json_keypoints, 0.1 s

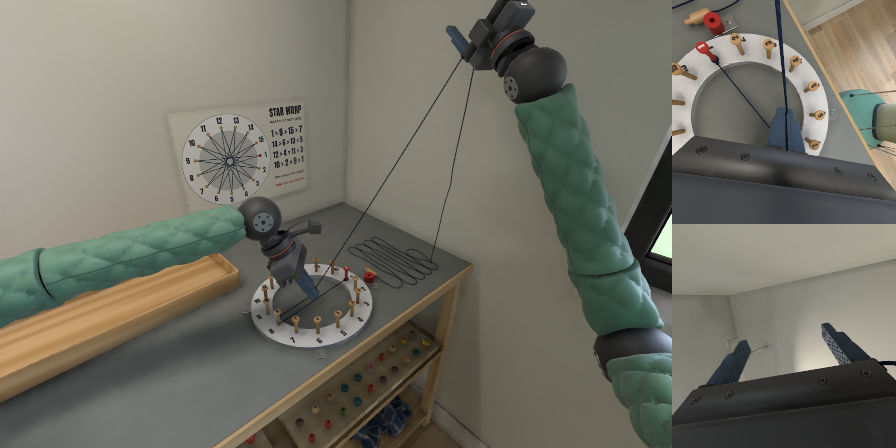R 857 -329 632, 77 28 57, 54 19 -82, 100. L 719 -13 76, -7 -48 -87, -99 14 1, 0. Base. Head -6 28. Camera 155 -8 549, 88 -9 -47, -10 -100 0
{"right": {"points": [764.0, -361.9, 563.3, 824.4, -340.3, 681.1, 888.9, -317.2, 582.9]}, "left": {"points": [728.1, 45.0, 181.1, 709.4, -11.3, 76.3, 729.5, -14.1, 76.2]}, "base": [0.0, 0.0, 0.000], "head": [-0.098, 0.480]}

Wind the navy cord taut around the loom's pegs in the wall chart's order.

{"right": {"points": [763.9, -362.0, 563.2, 824.3, -340.7, 681.0, 888.8, -317.4, 582.9]}, "left": {"points": [728.6, 43.0, 183.7, 710.8, -15.0, 79.7, 730.6, -17.8, 79.8]}, "base": [-0.1, 0.2, 0.000], "head": [-0.100, 0.480]}
